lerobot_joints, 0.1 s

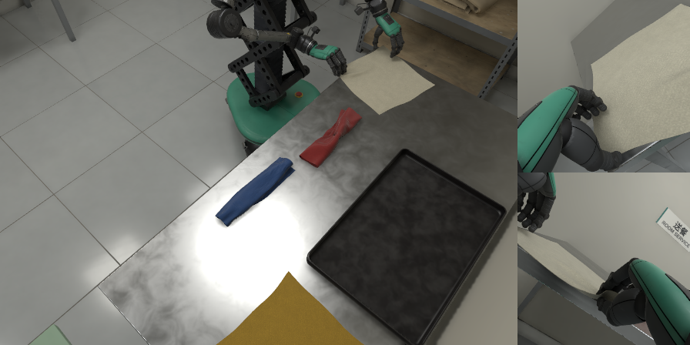R joints 32 49 -86 110 -59 -67 112, 443 -116 7, 71 6 -70, 70 7 72, 0, tips 15 48 121, 20 57 126, 4 55 125, -13 51 122, -28 52 109. L joints 36 36 -58 106 10 -65 59, 505 85 20, 11 -3 -99, -99 8 -12, 67, tips 15 -6 124, 21 -88 125, 4 -88 125, -13 -89 122, -28 -91 109. Torso joints 291. Base. Camera 1024 -1214 1042, -39 42 -82, 73 68 0
{"right_j1.pos": 31.5, "right_j2.pos": 49.0, "right_j3.pos": -86.3, "right_j4.pos": 110.3, "right_j5.pos": -59.2, "right_j6.pos": -66.8, "right_j7.pos": 111.9, "right_grip.pos": 0, "right_thumb_x.pos": 14.8, "right_thumb_y.pos": 47.5, "right_thumb_z.pos": 120.9, "right_index_x.pos": 19.5, "right_index_y.pos": 57.5, "right_index_z.pos": 125.6, "right_middle_x.pos": 4.2, "right_middle_y.pos": 55.2, "right_middle_z.pos": 124.6, "right_ring_x.pos": -12.7, "right_ring_y.pos": 50.7, "right_ring_z.pos": 121.8, "right_little_x.pos": -27.9, "right_little_y.pos": 52.4, "right_little_z.pos": 109.5, "left_j1.pos": 36.3, "left_j2.pos": 36.4, "left_j3.pos": -58.4, "left_j4.pos": 106.3, "left_j5.pos": 10.3, "left_j6.pos": -65.4, "left_j7.pos": 58.6, "left_grip.pos": 70, "left_thumb_x.pos": 15.2, "left_thumb_y.pos": -6.3, "left_thumb_z.pos": 124.5, "left_index_x.pos": 21.2, "left_index_y.pos": -88.1, "left_index_z.pos": 125.4, "left_middle_x.pos": 3.8, "left_middle_y.pos": -88.4, "left_middle_z.pos": 125.1, "left_ring_x.pos": -12.7, "left_ring_y.pos": -89.3, "left_ring_z.pos": 122.0, "left_little_x.pos": -27.6, "left_little_y.pos": -90.6, "left_little_z.pos": 108.8, "t1.pos": 291.0, "forward.pos": 0.0, "left.pos": 0.0, "turn_left.pos": 0.0}

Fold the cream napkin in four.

{"right_j1.pos": 31.6, "right_j2.pos": 49.0, "right_j3.pos": -86.2, "right_j4.pos": 110.2, "right_j5.pos": -59.0, "right_j6.pos": -66.6, "right_j7.pos": 111.9, "right_grip.pos": 0, "right_thumb_x.pos": 18.4, "right_thumb_y.pos": 64.0, "right_thumb_z.pos": 112.7, "right_index_x.pos": 19.5, "right_index_y.pos": 40.8, "right_index_z.pos": 118.5, "right_middle_x.pos": 4.2, "right_middle_y.pos": 50.0, "right_middle_z.pos": 121.8, "right_ring_x.pos": -12.7, "right_ring_y.pos": 51.1, "right_ring_z.pos": 121.8, "right_little_x.pos": -27.8, "right_little_y.pos": 52.3, "right_little_z.pos": 109.5, "left_j1.pos": 30.3, "left_j2.pos": 39.4, "left_j3.pos": -59.2, "left_j4.pos": 110.1, "left_j5.pos": -2.8, "left_j6.pos": -58.5, "left_j7.pos": 64.7, "left_grip.pos": 57, "left_thumb_x.pos": 14.9, "left_thumb_y.pos": -13.2, "left_thumb_z.pos": 124.4, "left_index_x.pos": 21.2, "left_index_y.pos": -84.0, "left_index_z.pos": 125.4, "left_middle_x.pos": 3.8, "left_middle_y.pos": -85.8, "left_middle_z.pos": 125.0, "left_ring_x.pos": -12.7, "left_ring_y.pos": -86.9, "left_ring_z.pos": 122.0, "left_little_x.pos": -27.9, "left_little_y.pos": -87.9, "left_little_z.pos": 109.7, "t1.pos": 291.0, "forward.pos": 0.0, "left.pos": 0.0, "turn_left.pos": 0.0}
